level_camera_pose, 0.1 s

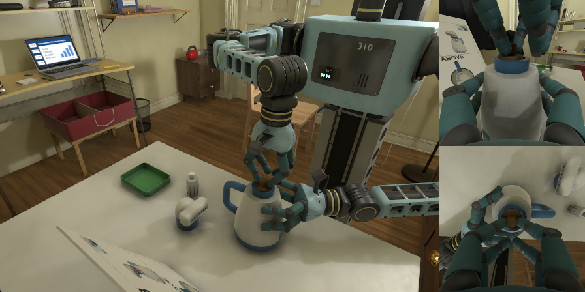R 110 353 456, 0 100 1, -84 0 55, 13, tips 18 -15 131, 19 14 131, -19 8 129, -19 -10 129. L 105 421 442, -100 0 0, 0 1 100, 69, tips 18 42 131, 19 -44 131, -19 -56 131, -19 55 131. Base. Camera 522, 0 52 85, 100 -1 0
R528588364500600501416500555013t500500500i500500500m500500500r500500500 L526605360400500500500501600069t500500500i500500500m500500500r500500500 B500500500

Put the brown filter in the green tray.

R528582364500600501416500555000t500503499i500494498m500502500r500498501 L527605360400500500500500600054t500473496i499542491m499539498r499464499
